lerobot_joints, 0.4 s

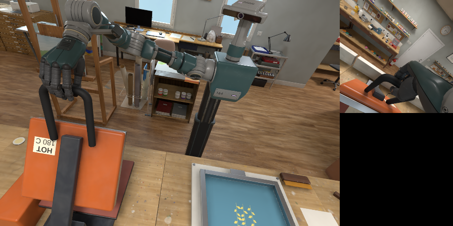R joints -34 108 60 68 101 -66 -7, 568 -532 557, 26 -1 -97, 97 0 26, 14, tips 16 30 124, 21 59 125, 4 58 125, -12 59 122, -28 62 109. Torso joints 854. Camera 932 -268 836, -79 0 -62, -10 99 13
{"j1.pos": -33.8, "j2.pos": 108.2, "j3.pos": 59.6, "j4.pos": 67.9, "j5.pos": 100.9, "j6.pos": -66.2, "j7.pos": -6.9, "grip.pos": 14, "thumb_x.pos": 15.5, "thumb_y.pos": 29.8, "thumb_z.pos": 124.2, "index_x.pos": 21.0, "index_y.pos": 59.0, "index_z.pos": 125.5, "middle_x.pos": 4.1, "middle_y.pos": 58.4, "middle_z.pos": 125.3, "ring_x.pos": -12.4, "ring_y.pos": 58.7, "ring_z.pos": 121.9, "little_x.pos": -27.8, "little_y.pos": 61.6, "little_z.pos": 109.4, "t1.pos": 853.5}

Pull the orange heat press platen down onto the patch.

{"j1.pos": -27.4, "j2.pos": 96.2, "j3.pos": 59.7, "j4.pos": 81.4, "j5.pos": 93.8, "j6.pos": -67.4, "j7.pos": -3.6, "grip.pos": 1, "thumb_x.pos": 15.0, "thumb_y.pos": 36.6, "thumb_z.pos": 124.2, "index_x.pos": 21.0, "index_y.pos": 53.7, "index_z.pos": 125.7, "middle_x.pos": 4.1, "middle_y.pos": 50.9, "middle_z.pos": 125.4, "ring_x.pos": -12.5, "ring_y.pos": 55.6, "ring_z.pos": 121.3, "little_x.pos": -27.8, "little_y.pos": 61.6, "little_z.pos": 109.4, "t1.pos": 853.4}
